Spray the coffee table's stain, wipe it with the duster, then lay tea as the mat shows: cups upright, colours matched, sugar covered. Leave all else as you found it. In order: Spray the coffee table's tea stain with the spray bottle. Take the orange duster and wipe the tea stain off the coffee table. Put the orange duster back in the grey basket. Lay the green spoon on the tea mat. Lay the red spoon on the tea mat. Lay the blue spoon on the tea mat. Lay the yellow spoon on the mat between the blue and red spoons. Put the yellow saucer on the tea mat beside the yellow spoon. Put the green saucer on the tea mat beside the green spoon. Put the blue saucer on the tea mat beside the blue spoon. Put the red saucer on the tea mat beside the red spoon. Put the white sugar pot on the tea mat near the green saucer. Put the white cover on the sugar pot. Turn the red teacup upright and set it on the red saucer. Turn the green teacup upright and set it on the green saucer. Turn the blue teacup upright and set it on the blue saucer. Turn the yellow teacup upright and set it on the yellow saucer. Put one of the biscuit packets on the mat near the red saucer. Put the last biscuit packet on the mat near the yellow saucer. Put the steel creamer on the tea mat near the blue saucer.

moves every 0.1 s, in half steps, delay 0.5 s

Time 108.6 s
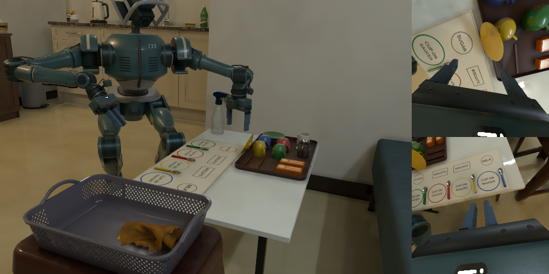C518 R424598563565571473462499408017e316554596 L536608604503600502560500420097e548564676

Le510462501
Le508462500
Le508460503
Le507462501
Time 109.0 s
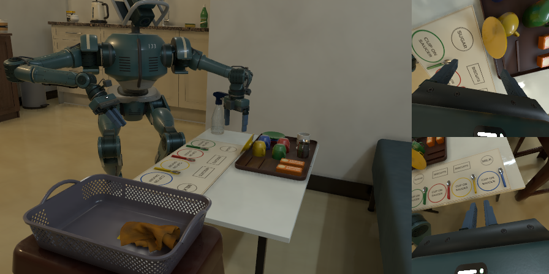C518 R424598563565571473462499408017e316554596 L534608603503600502560500420097e547565675

Le504468499
Le503472497
Le503468497
Le503464497
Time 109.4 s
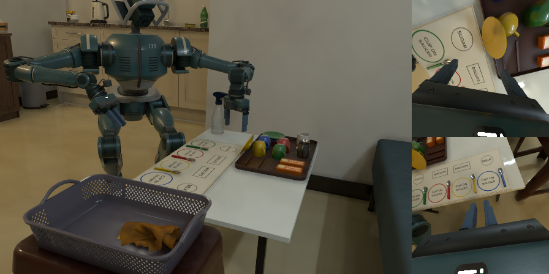C518 R424597563565571473462499408017e316554596 L534608603503600502560500420097e549558675

Le501466496
Le501470496
hold
hold
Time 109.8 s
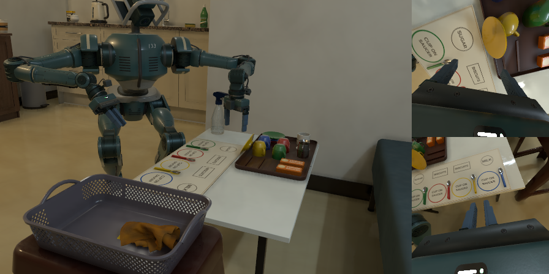C518 R424598563565571473462499408017e316554596 L534608603503600502560500420097e550550675

hold
L506502503501506490513
L513506507504512482500
L517506511504520473500
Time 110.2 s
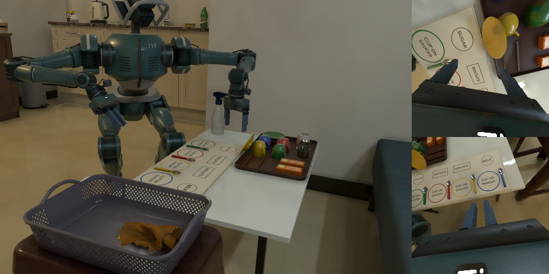C518 R424597563565571473462499408017e316554596 L534608603503600502560500420097e551543675

L520508511506526466500
L520508511506528460500
L521506510507530459500e497496483
L521504510509528460500e496496484
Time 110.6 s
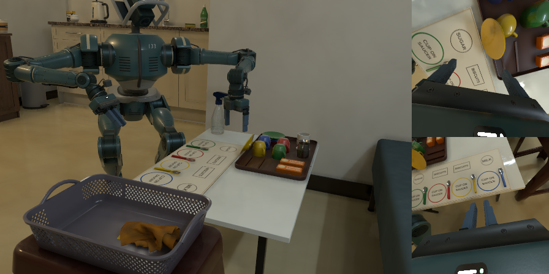C518 R424598563565571473462499408017e316554596 L535609604508600503558498418108e551543674

L520504509509528460500e497498486
L517504506506530460500
L517502506506530460500
L517502506507528462500
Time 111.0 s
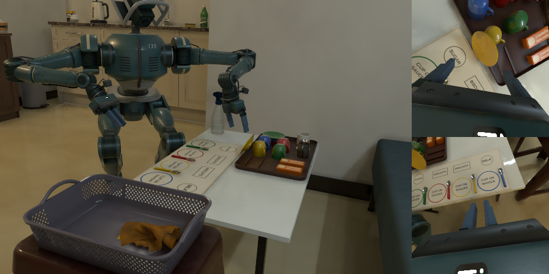C518 R424598563565571473462499408017e316554596 L539610606533594503540489409110e550543673

L516504504509528460500
L516504504507528459500
L516504504506528460500
L514504503507530462500
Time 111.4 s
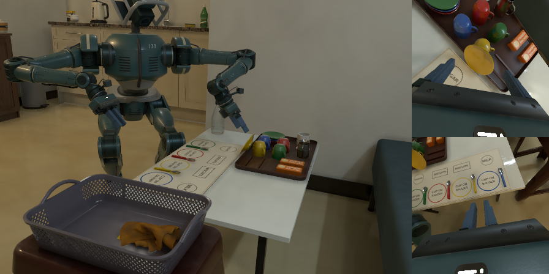C518 R424598563565571473462499408017e316554596 L543611607556583498519486403110e550543670

L513506501507528462500e494508483
L510508501506522469500
L507506499503516477500
L504504501501508487500e500510500
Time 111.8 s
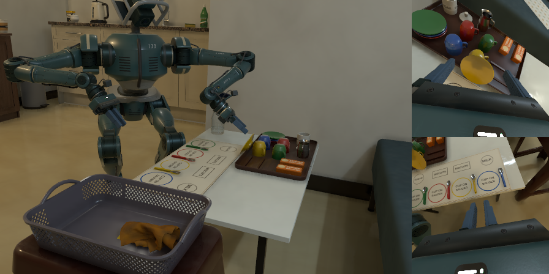C518 R424598563565571473462499408017e316554596 L547611609578561487491490401110e549545667

L500502500501504496500
L500500500
hold
hold
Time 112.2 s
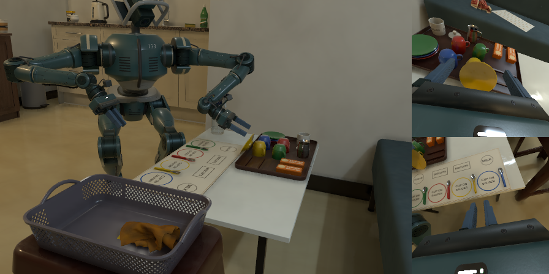C518 R424598563565571473462499408017e316554596 L549613609587541473471498404110e548546664

L507508496
L514516492e500516506
L517528489e499526504
L514536489e496524496
L504538493
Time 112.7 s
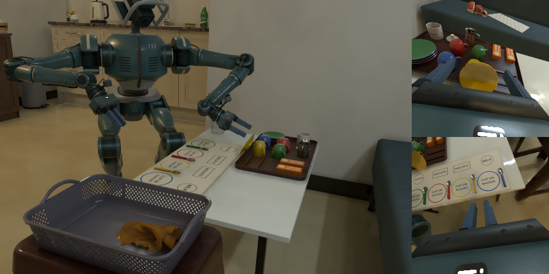C518 R424597563565571473462499408017e316554596 L549613609588538471468500405110e548548664

L494532500
L492524503
L494514500
L499506499
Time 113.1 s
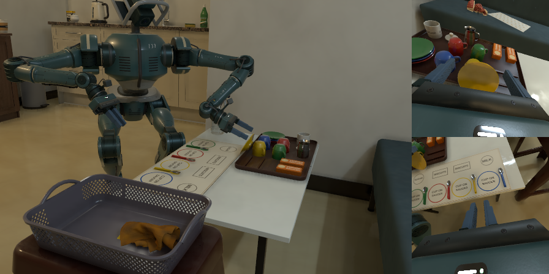C518 R424597563565571473462499408017e316554596 L552616607588538471469500405110e548551665

hold
hold
L499500501500498500487
L499502501
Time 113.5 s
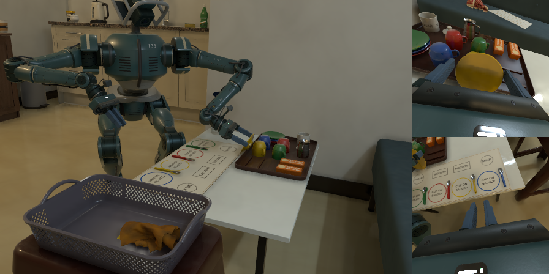C518 R424598563565571473462499408017e316554596 L551623607588539471469500405110e546554662

L500502500500500500500
hold
hold
hold
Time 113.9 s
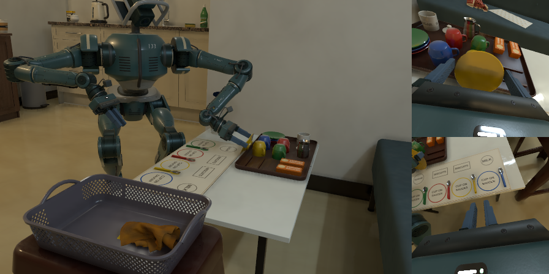C518 R424598563565571473462499408017e316554596 L551624607588539471469500405110e546555662

L494488503
L486474503500500503500
L465464493497492508500
L445464482494484517500
L429478472494478525500
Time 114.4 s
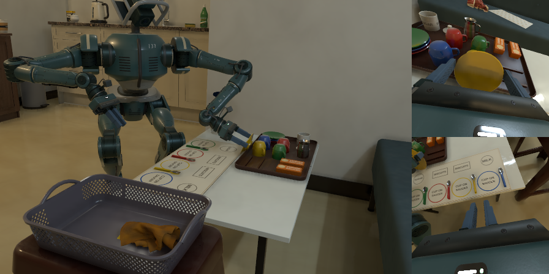C518 R424598563565571473462499408017e316554596 L551624607588538472469500405107e546555662

L422494467491472531500
L422506467491470534500
L425508467491470534500e472510452
L429510469491472534500
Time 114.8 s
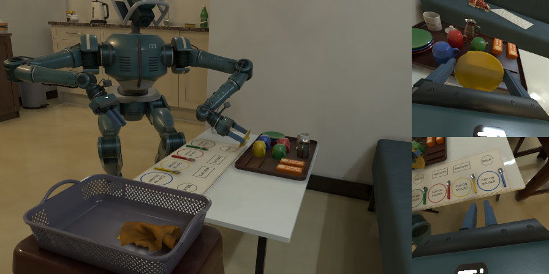C518 R424598563565571473462499408017e316554596 L546619606587542474473497404107e546554662

L432508469490470535500
L434510470490470535500
L432512469490470535500
L432514469491472534500
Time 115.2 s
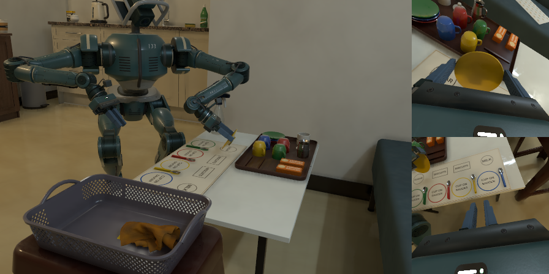C518 R424598563565571473462499408017e316554596 L530618600579560488494488401107e541556652

L432512469491470534500
L432512469491470534500
L431512467490470535500
L429514466489470534500
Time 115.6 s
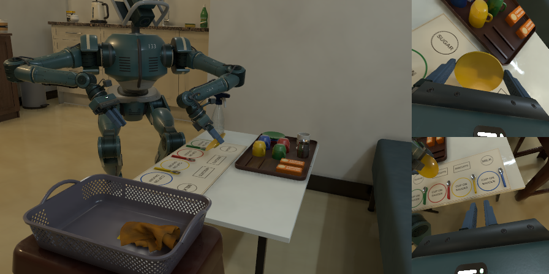C518 R424597563565571473462499408017e316554596 L515620593562578500520484403107e535559644

L427516463490470533500
L422520459491472534500
L422522459490474533500e467522482
L432530463491476528500e472520486
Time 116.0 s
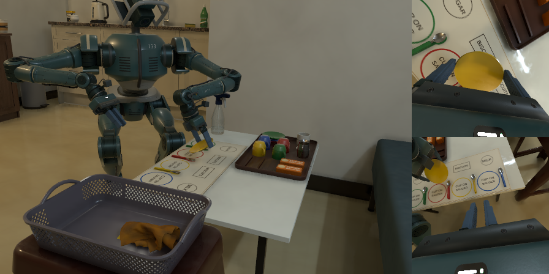C518 R424597563565571473462499408017e316554596 L501622587540591506545486412107e530563639

L446536472493482521500
L470536484497490511500
L490530496
L500522500
